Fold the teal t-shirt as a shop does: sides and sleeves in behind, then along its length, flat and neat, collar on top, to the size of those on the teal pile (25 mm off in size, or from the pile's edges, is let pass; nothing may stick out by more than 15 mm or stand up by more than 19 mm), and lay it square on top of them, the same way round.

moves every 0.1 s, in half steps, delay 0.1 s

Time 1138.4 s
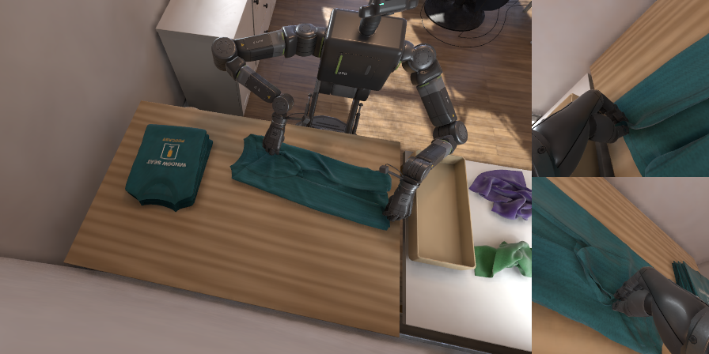C566 R509761396502600505464505407000t514538626i522553626m504551626r488548622l472552610e457695467 L617763328499600497528503596000t515464626i522449626m504448626r488453622l473451609e683737402

Rt505544478i496475488m501488494 Lt502473490i498513495m501506496
Lt504460481i498519491m501509494
Lt505458479i498521490m501511494
hold
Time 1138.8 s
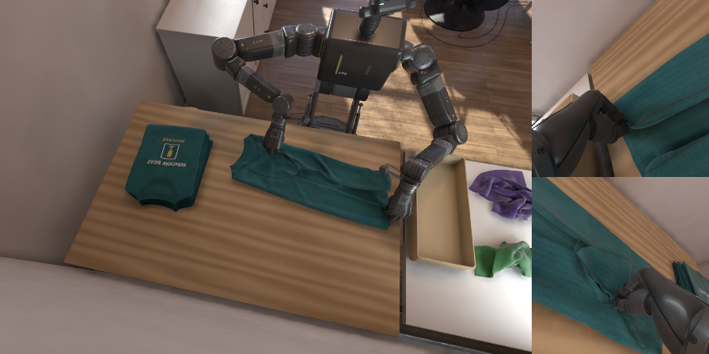C566 R509761396502600505464505407000t514542626i522553626m501550626r488547622l473549609e457695467 L617763328499600497528503596000t515463626i521449626m504449626r488453622l473451609e683737402

hold
hold
hold
R500488500 L500494500
R499478498e502486499 L500490500
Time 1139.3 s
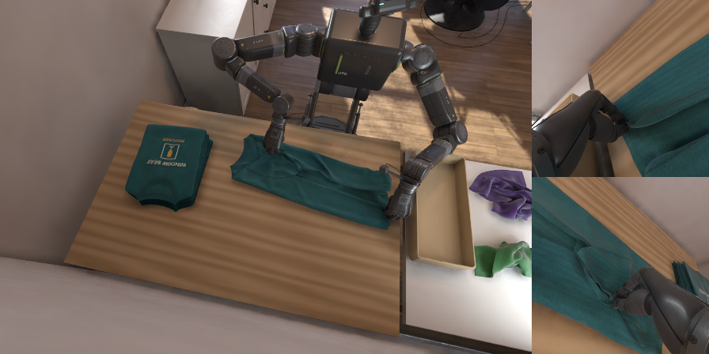C566 R509761396502600505464505407000t514542626i522553626m501550626r488547622l473549609e457695467 L617763328499600497528503596000t515463626i520449626m506449626r488453622l473451609e683737402

R500470496 L500486500
R499466494498502501500 L502482499502500499500
R499462494 L501480497
R498460492498500501500 L499480498
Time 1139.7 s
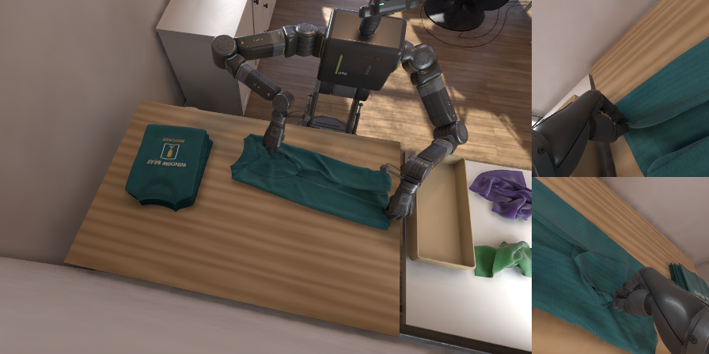C566 R508755395501600504463504407000t514542626i522553626m501550626r488547622l473549609e457692467 L617760327500600498528502596000t515463626i520449626m506449626r488453622l473451609e682735400

R498460488 L499480498502500499500
R495460487498500501500 L500480496
R494460485496500502500 L499480494
R494460485496500502500 L499480494503500501500
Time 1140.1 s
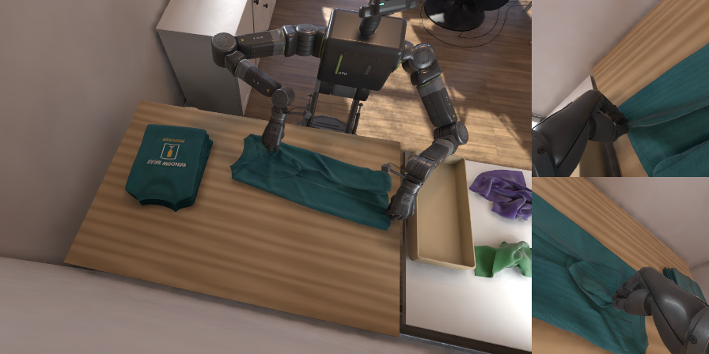C566 R508748392501600503464503407000t514542626i522553626m501550626r488547622l473549609e457690467 L617757326500600499528501596000t515463626i520449626m506449626r488453622l473451609e681734399

R494464485 L500482496
R494468485498500501500e503482496 L499484494
R495474487 L497486495
R496478488498500501500 L498490496
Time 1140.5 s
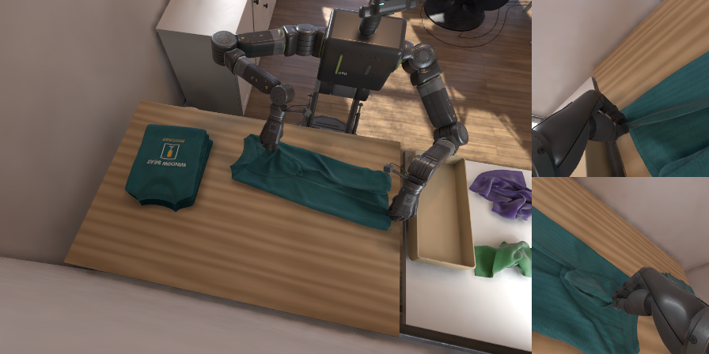C566 R506741389500600501464501407000t514542626i522553626m501550626r488547622l473549609e458687466 L616754325500600500528500596000t515463626i520449626m506449626r488453622l473451609e679732397

R497488495498500501500
L502496499
hold
hold
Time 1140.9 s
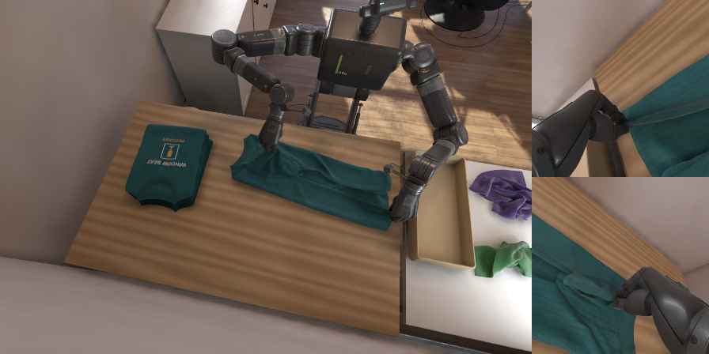C566 R505738387500600501464500407000t514542626i522553626m501550626r488547622l473549609e458686466 L616753324500600500528500596000t515463626i520449626m506449626r488453622l473451609e679732397

hold
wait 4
R492476481 L499488494
R486454460 L497480486
R483446450 L495476482
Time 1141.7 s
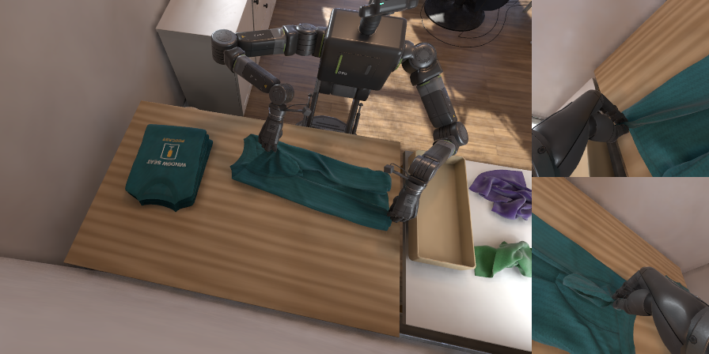C566 R504735384500600500464500407000t514542626i522553626m501550626r488547622l473549609e459684464 L616751323500600500528500596000t515463626i520449626m506449626r488453622l473451609e677730395

R482454453 L495480482
R480460454 L495482482
R482466453 L495486482
R483472455e513486473 L494488480
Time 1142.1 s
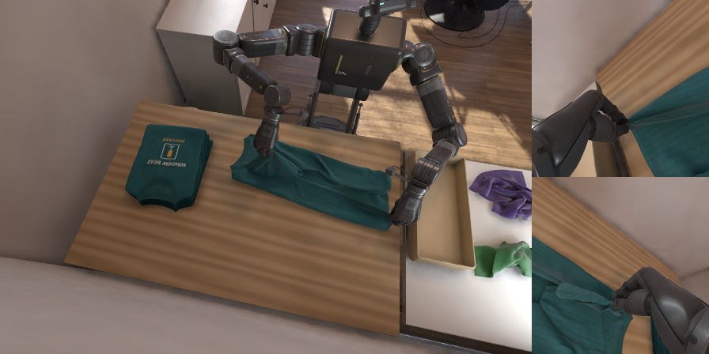C566 R501727374500600501464501407000t514542626i522553626m501550626r488547622l473549609e460682460 L615748319500600500528500596000t515463626i520449626m506449626r488453622l473451609e675729393

R482476453e517486473 L494490480
R483480450e515490472 L496492480
R481484451e515496469 L496494480
R481486451e517494468 L495492478
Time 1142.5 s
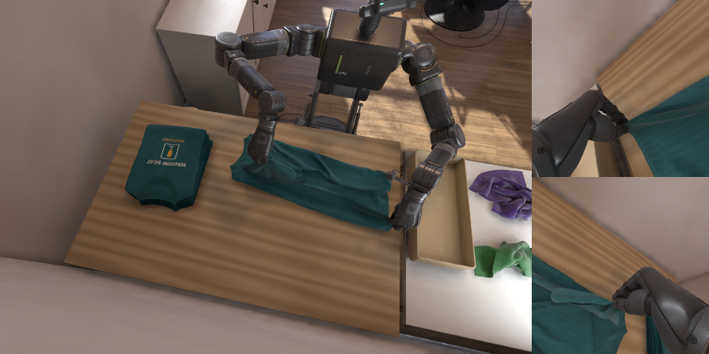C566 R496722364500600501464501407000t514542626i522553626m501550626r488547622l473549609e464680454 L614746314500600500528500596000t515463626i520449626m506449626r488453622l473451609e671727391

R481490451 L495494478
R481494451498500501500 L493496479
R483498450 L494498480497500499500
R482502449496500500500 L496500480
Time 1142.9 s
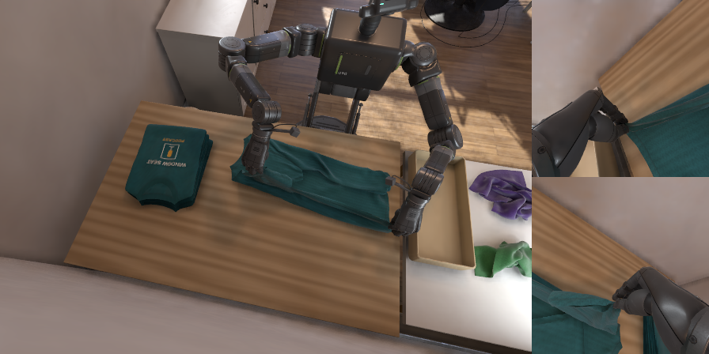C566 R492720353500600501464501407000t514542626i522553626m501550626r488547622l473549609e467679447 L612746309500600500528500596000t515463626i520449626m506449626r488453622l473451609e667725389

R480506449494500501500 L495502478496500502500
R480510449 L494504480496500502500
R480512449496500502500 L494502480496500500500
R481514451495500503500e525508466 L494504480496500500500
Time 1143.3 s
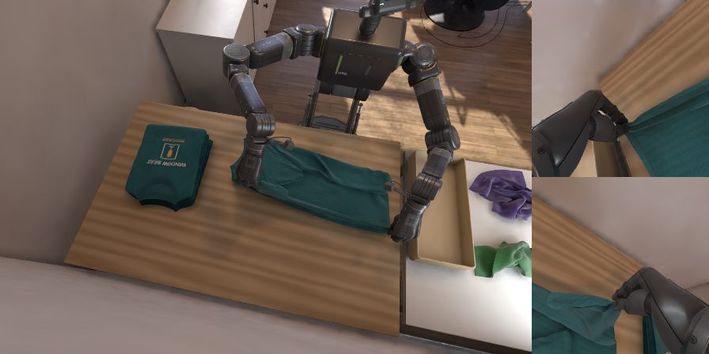C566 R488722341500600498464498407000t514542626i522553626m501550626r488547622l473549609e472681440 L611747304499600498528502596000t515462626i520449626m506449626r488453622l473451609e664724388

R483518455495500503500e526506468 L495506482
R484522457495500503500 L496508484496500502500
R484526457493502504500 L496508484
R486534460493502504500 L496514484
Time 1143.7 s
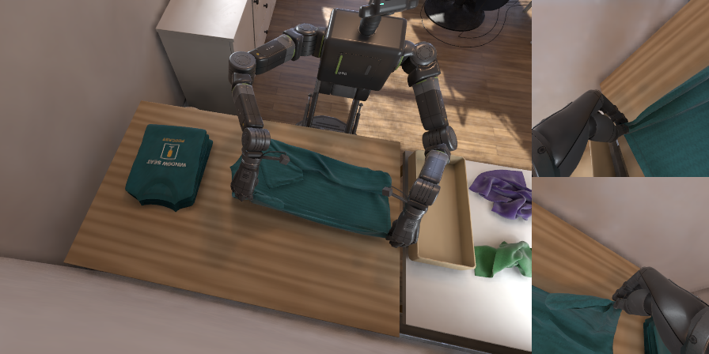C566 R483727329498600495464495407000t514542626i522553626m501550626r488547622l473549609e478684432 L609749299498600495528505596000t515462626i520449626m506449626r488453622l473451609e660723387

R487536462494500501500 L496514484496500500500
R486536465494500501500 L497514486
R488536468492500502500 L498514488
R490538473491500505500 L496514488496500502500
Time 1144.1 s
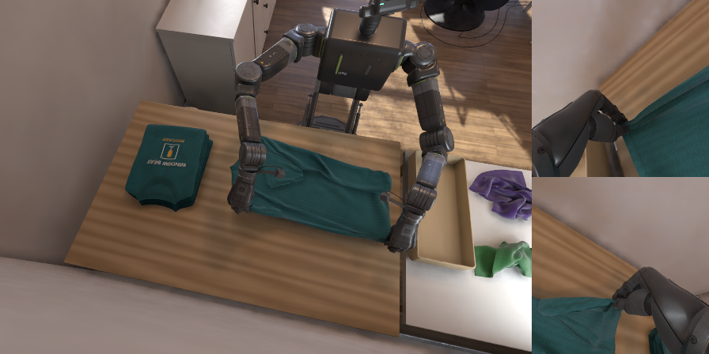C566 R480734321497600492464491407000t514542626i522553626m501550626r488547622l473549609e482689427 L608752296498600494528506596000t515462626i520449626m506449626r488453622l473451609e658724386

R491540475491500505500 L497516490
R491542478493500504500 L497516490
R492540481492500502500 L499514489498500501500
R497524490 L500510496
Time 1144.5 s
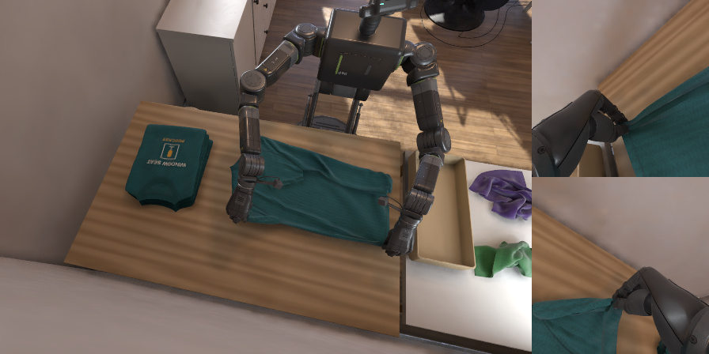C566 R478744315494599486464485408000t514542626i522553626m501550626r488547622l473549609e486695423 L607756293498600493528508596000t515462626i520449626m506449626r488453622l473451609e656724386

hold
R502496504 L501496502
hold
hold
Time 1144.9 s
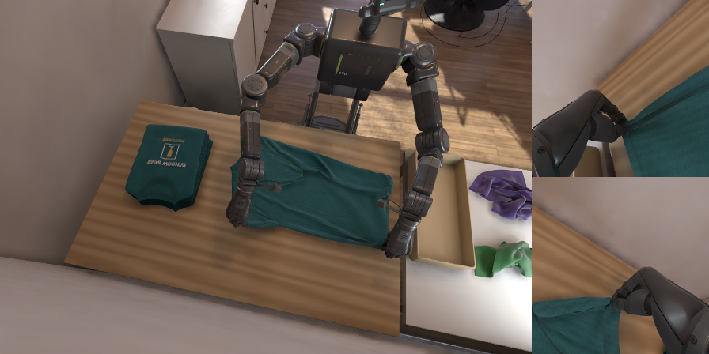C566 R477747313494599484464483408000t514542626i522553626m501550626r488547622l473549609e487697423 L607757292497600492528508596000t515462626i520449626m506449626r488453622l473451609e655725386

hold
hold
hold
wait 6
R503488510504500500500 L501492506502500499500
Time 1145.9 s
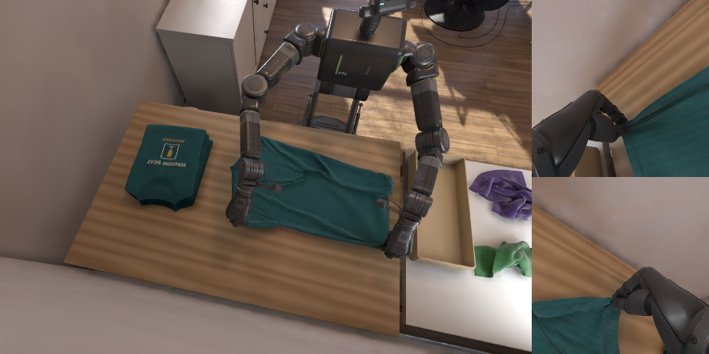C566 R477747313494599484464483408000t514542626i522553626m501550626r488547622l473549609e487697423 L607757292497600492528509596000t515462626i520449626m506449626r488453622l473451609e655725386

R507478517506500499500 L502486508
R509472520507500496500 L503484510504500498500
R508470523507500496500 L504486512
R510466527507500496500e489474510 L503486510504500498500
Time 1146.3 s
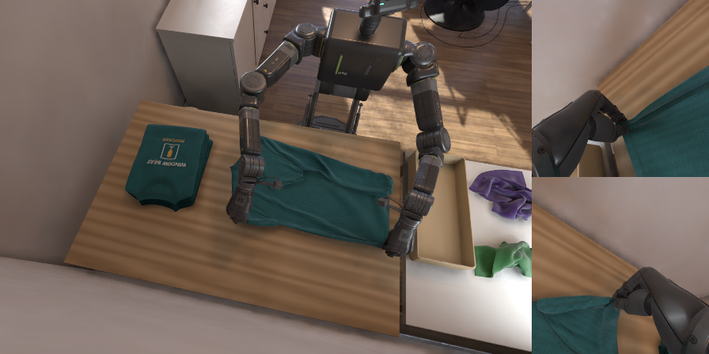C566 R478743316496599488464488407000t514542626i522553626m501550626r488547622l473549609e486695424 L608755293498600494528506596000t515462626i520449626m506449626r488453622l473451609e655724386

R511464530506500499500 L506488511
R513460534506500499500 L504488512503500501500
R515458537505500497500 L504490512504500500500
R516456539505500497500 L504490512
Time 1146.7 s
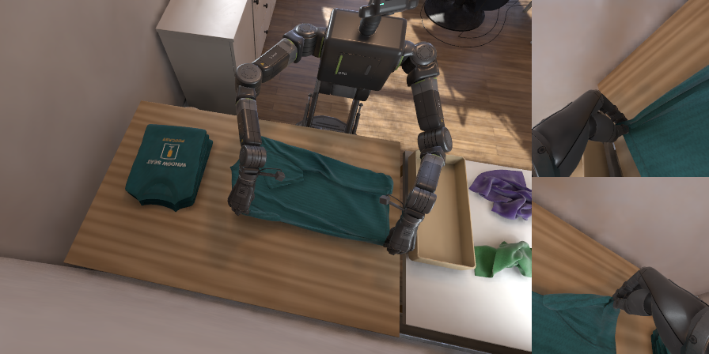C566 R481736323497600493464492407000t514542626i522553626m501550626r488547622l473549609e482689427 L608753295499600496528504596000t515462626i520449626m506449626r488453622l473451609e656723386

R515462542505500497500 L505490513502500499500e510492497
R516470543505500497500 L505492513502500499500e511494499
R519476544506500499500 L505492513502500499500
R521480548 L503492514
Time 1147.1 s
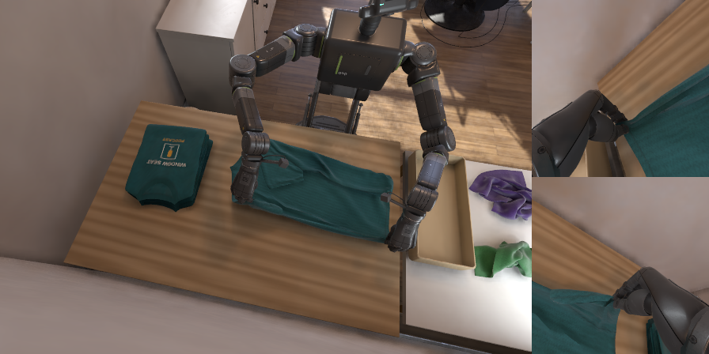C566 R484729331499600496464496407000t514542626i522553626m501550626r488547622l473549609e477685433 L609752297500600498528502596000t515462626i520449626m506449626r488453622l473451609e658722386

R520484551504500498500 L504494516503502501500
R519488553504500498500e479486529 L504496516
R521490552504500498500 L506496515502502499500
R520492551 L506498515
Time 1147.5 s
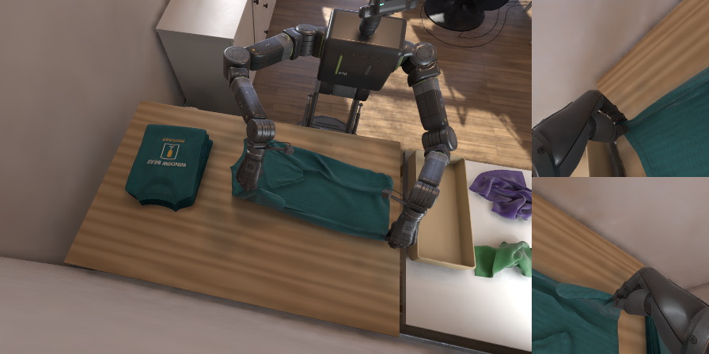C566 R488726342499600499464499407000t514542626i522553626m501550626r488547622l473549609e471682440 L610751300500600499529501596000t515463626i520449626m506449626r488453622l473451609e661723386

R520498551 L504498516
R517502550500500500500 L504500516498500501500
R518506547 L506498515496500502500
R518508547498500501500 L507500517
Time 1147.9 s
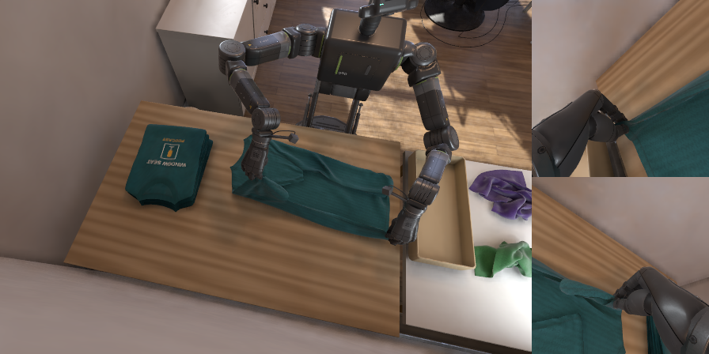C566 R492726353499600499464499407000t514542626i522553626m501550626r488547622l473549609e467682447 L611751303500600499530501595000t515463626i520449626m506449626r488453622l473451609e663724387

R518510547 L504502516498500501500
R516512543498500501500e486502525 L506502515496500502500
R515514542496500502500e488500524 L505502513
R517518541496500502500 L505502513496502500500
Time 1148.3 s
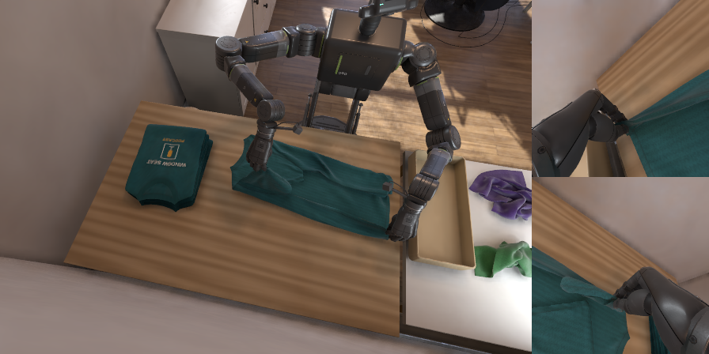C566 R496729362498600497463497407000t514542626i522553626m501550626r488547622l473549609e463683453 L612752306499600497530503595000t515462626i520449626m506449626r488453622l473451609e667727389

R517522541496500500500 L505502513496502500500
R516526539496500500500 L505504513496500502500
R516528539495498503500 L503506514496500502500
R515534537495500503500 L503508514496502502500
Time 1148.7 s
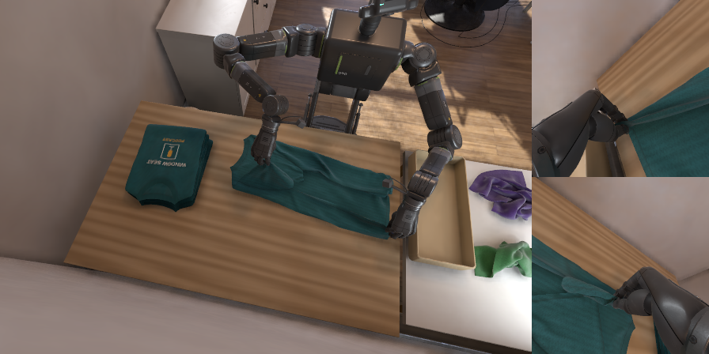C566 R500735371497600493464492407000t514542626i522553626m501550626r488547622l473549609e460686460 L612753309498600493531507595000t515462626i520449626m506449626r488453622l473451609e671730392

R513534534496500502500 L504508512496502502500
R509520520498500501500
R504506507 L502500504
hold
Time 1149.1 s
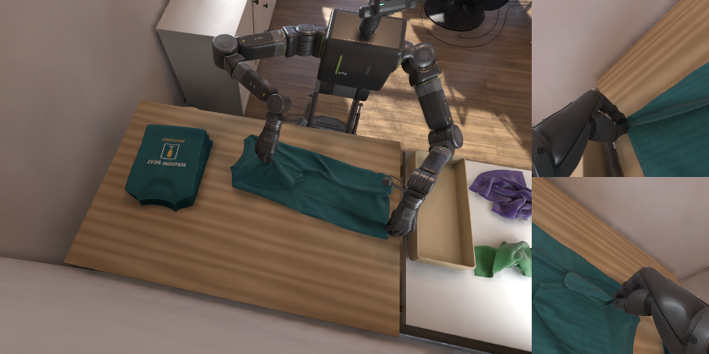C566 R501740375496599491464490407000t514542626i522553626m501550626r488547622l473549609e459688462 L613754310497600492531509595000t515462626i520449626m506449626r488453622l473451609e673731393

R501498502
hold
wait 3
R505506509498500501500 L503498505497500499500
R508516519496500502500 L503500510
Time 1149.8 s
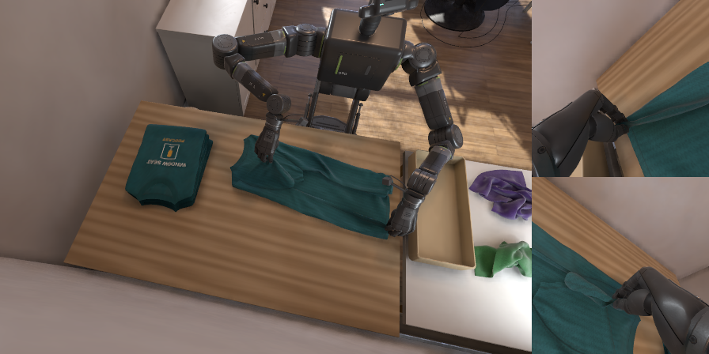C566 R501740375496600491464490407000t514542626i522553626m501550626r488547622l473549609e459688462 L613755311497600492531508595000t515462626i520449626m506449626r488453622l473451609e673731393

R509522522 L504504512496500502500
R509520520496502502500 L503502510496500502500
R508520519 L503502510496500502500
R508520519497502499500 L502504508
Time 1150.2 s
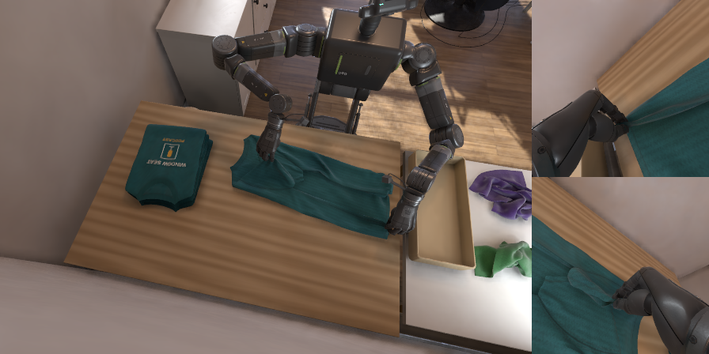C566 R503745380495599488463487408000t514542626i522553626m501550626r488547622l473549609e458691464 L613755312497599489531511594000t515462625i520449626m506449626r488453622l473451609e675733395

R507518517496500500500 L502504508498500501500
R506518515496500502500e499504503 L503502510496500502500
R507518512e501500497 L505504509496500500500
R507516512496502502500 L504506507496500500500
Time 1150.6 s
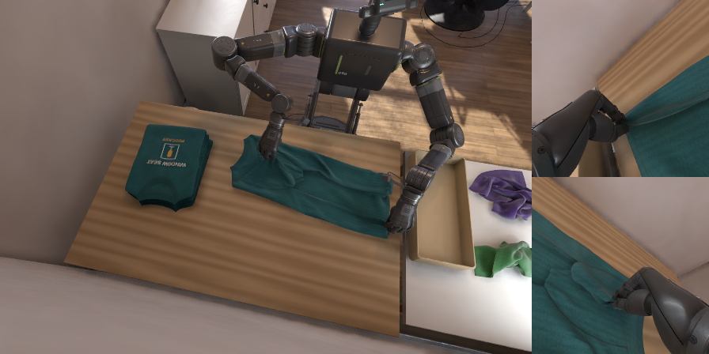C566 R504749382494599486463485408000t514542626i522553626m501550626r488547622l473549609e457693465 L613757314496599488531513594000t515462625i520449626m506449626r488453622l473451609e677734397

R507518512 L502506508496500502500
R504518512496502502500 L502504508496500502500
R504518512496502502500 L502506508496500502500
R503518510496502500500 L504506507496500502500
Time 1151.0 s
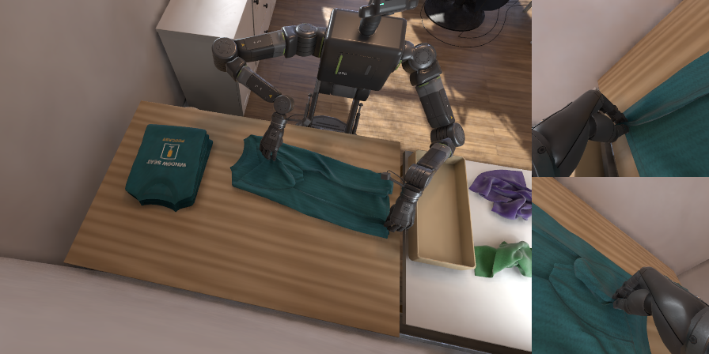C566 R505754385493598484462482409000t514542626i522553626m501550626r488547622l473549609e457695465 L614758315495599484531516594000t515462625i520449626m506449626r488453622l473451609e679736399

R503518510496500502500 L504506507496500502500
R504516507496500502500 L503506505
R503508505 L502504504498500501500
hold
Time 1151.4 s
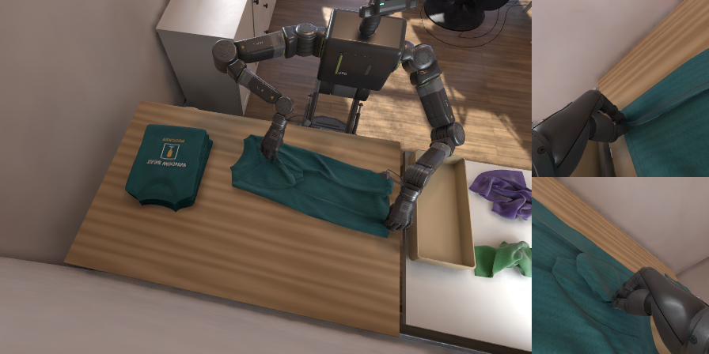C566 R505758386492598481462480410000t514542626i522553626m501550626r488547622l473549609e457697465 L614760316494598483531518593000t515462625i520449626m506449626r488453622l473451609e680737400

hold
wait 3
R500498500
hold
hold
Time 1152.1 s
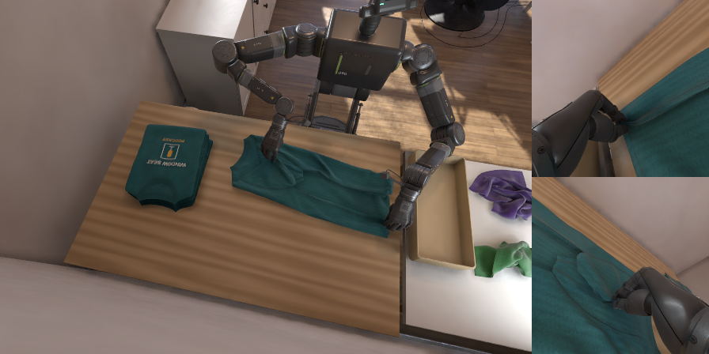C566 R505758386492598481461480410000t514542626i522553626m501550626r488547622l473549609e457697465 L614760316494598482531519593000t515462625i520449626m506449626r488453622l473451609e680737401

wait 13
R501502502t506541479i496475488 L501500502m499511494
R501506502t504528487i497485493m503495496r499504500l498505501 L501502502t503471487i499513494m498504496r499495501l499495501
Rt502503496i499503499m502509499r499514501l498514501 L502502504t501494496i500496499m498491499r500490500l498489501
Rt501485499i500513499m502513499r499520500l500521501 L500500504t500512499i501485500m498487499r499481500l500481500
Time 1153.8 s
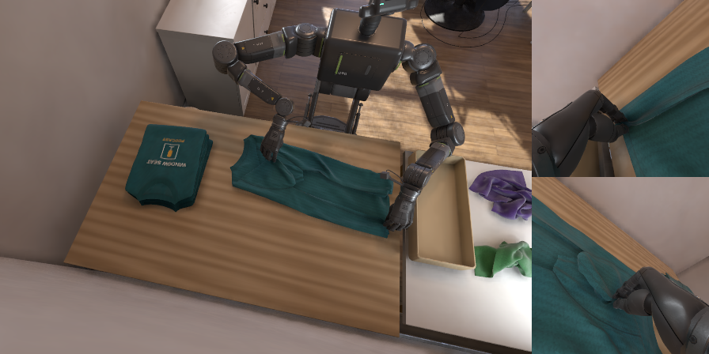C566 R505759386492598481461480410000t514543625i520555627m502552626r487549622l472552609e457697465 L614761316494598482531519593000t515462625i520447626m505447626r487450622l472448610e680737401

R499498503502500499500t501480499i501515499m501516499r500515500l501516500 L502498504t500516499i502483499m500487499r500486500l500483500
R500498504504500498500t501479500i501514499m501513501r501508499 L503498505502500499500t500517500i501485499m500488500r501492499l501491499
R503498505504500498500t500491500i500506500m500507501r501505500l501503499 L501498506t500507501i500494500m500494501r501494500l501495499
R504498507i500501500 L501496506502500499500t500501501
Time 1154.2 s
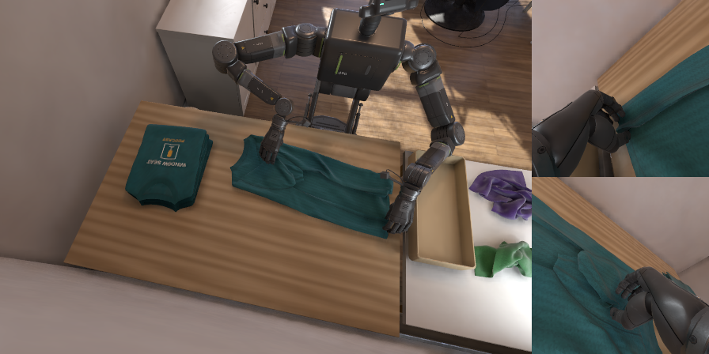C566 R505759386493598483461481410031t515524624i521570625m504569625r487567622l472570610e457697465 L615761317494598483531518593030t515476624i521430625m504431625r488435621l472431610e681738401

R504498507504500498500t500502501i500499500r500502500 L504498507i500501500
R502498508i500499500m500499500 L504498507502500499500t500499500i500501500
R504498507504500500500t500501500 L503498510
R505498509 L502496508502500499500
